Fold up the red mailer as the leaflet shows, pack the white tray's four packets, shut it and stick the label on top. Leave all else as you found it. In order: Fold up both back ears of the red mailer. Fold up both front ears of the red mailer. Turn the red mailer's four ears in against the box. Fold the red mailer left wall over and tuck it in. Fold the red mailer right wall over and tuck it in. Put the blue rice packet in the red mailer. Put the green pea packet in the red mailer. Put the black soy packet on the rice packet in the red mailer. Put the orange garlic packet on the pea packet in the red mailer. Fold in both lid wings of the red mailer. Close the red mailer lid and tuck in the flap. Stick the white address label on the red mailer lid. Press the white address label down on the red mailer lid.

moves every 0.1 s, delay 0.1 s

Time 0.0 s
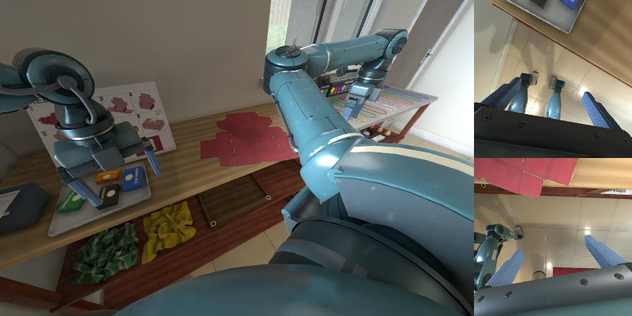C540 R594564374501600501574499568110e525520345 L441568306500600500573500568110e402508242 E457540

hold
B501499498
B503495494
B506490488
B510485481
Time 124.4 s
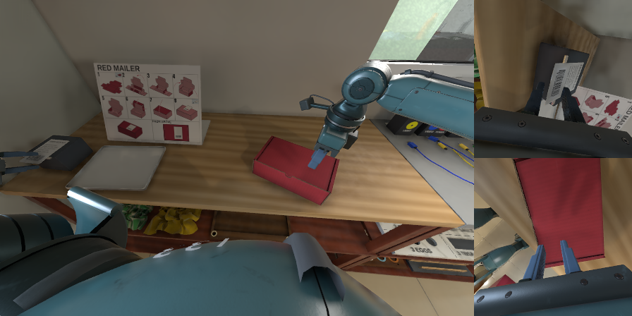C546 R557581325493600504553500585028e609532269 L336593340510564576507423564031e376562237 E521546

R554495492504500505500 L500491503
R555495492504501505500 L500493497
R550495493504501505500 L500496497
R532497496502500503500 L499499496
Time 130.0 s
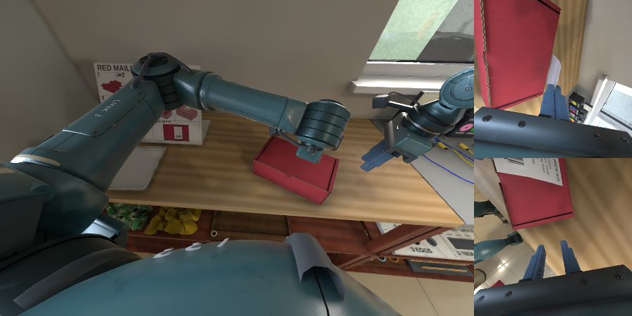C546 R585579321482598511554500584028e625534247 L554571335541567562536426557000e462530330 E521546

hold
hold
hold
L499500500
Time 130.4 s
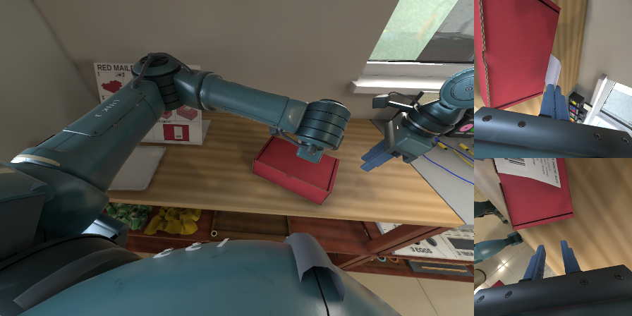C546 R586579321482598511554500584028e625534247 L555571335541567562536426556000e463530330 E521546

L499500501
hold
hold
hold
R488504509 L499509498
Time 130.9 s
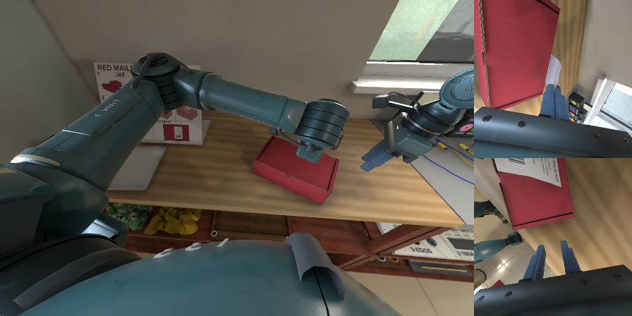C546 R586579321482598511554500584028e625534247 L554571335541567562536426556000e462530331 E521546

R476508518 L497518496
R470510522 L495522493
R472510521e485500525 L493519490
R472510520 L494519489
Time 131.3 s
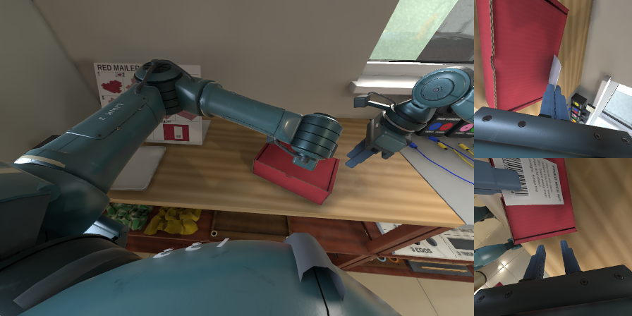C546 R577581327483598511554500584028e621535254 L553577333541567562536426556000e462533331 E521546

R472509521 L495521491
R471510521 L496523494
R472510521 L497521496
R472512519 L499513498
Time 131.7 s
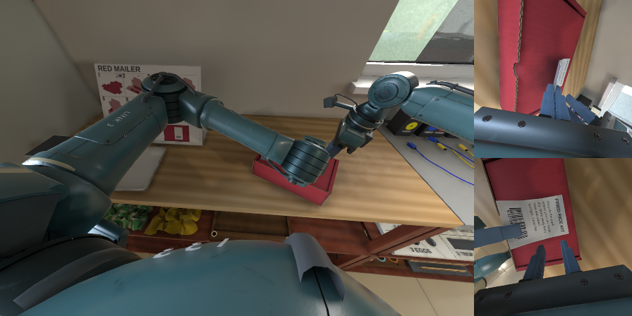C546 R565586336483598511554500584028e613537265 L551587329541567562536426556000e462538331 E521546

R474513517 L500504500
R483511511
R494509504e496501504
R500508500 Le500499500
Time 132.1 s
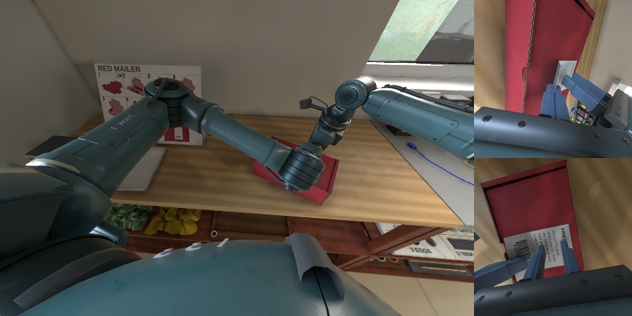C546 R555591343483598511554500584028e605540274 L551590329541567562536426556000e463540331 E521546

R501507500
R501507499
hold
hold
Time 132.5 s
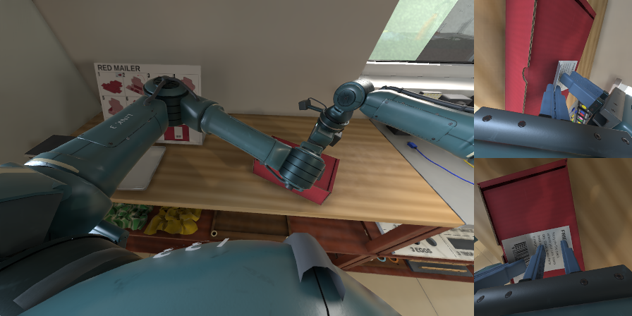C546 R555592343482598512554500584028e605539274 L551590329541567562536426557000e463540331 E521546

hold
L500498500500500500520
hold
R501506500
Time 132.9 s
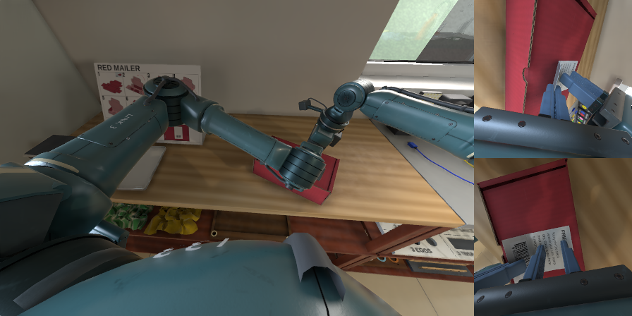C546 R555592343482598511554500584028e605539274 L551589329541567562536426557005e463539331 E521546

R501506500499500500500
hold
L501500502
L501498502
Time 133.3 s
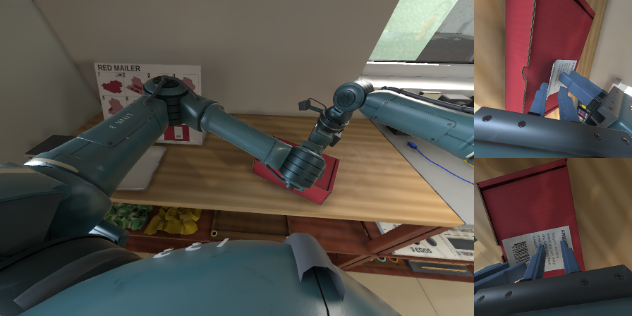C546 R555592343483598512554499584028e605539274 L551589329541567562536426557020e463539331 E521546

L500494500
L498490497
L494487492
R501505499 L489484490499500500520
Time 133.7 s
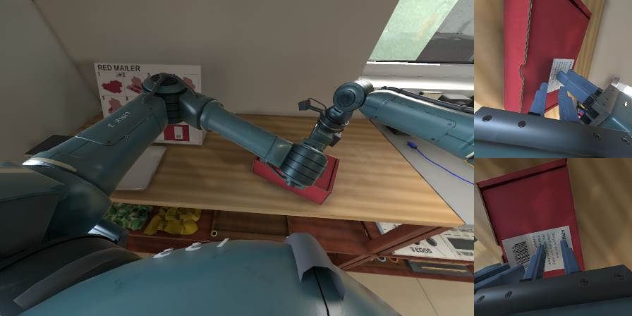C546 R555592343483598512554499584028e605539274 L550586329541567562536426557020e462538331 E521546

R500499498 L478479501494501502500
R498493495 L467476514488501504500
R490491485 L457482521485501505500
R485494476 L452491523485501505500
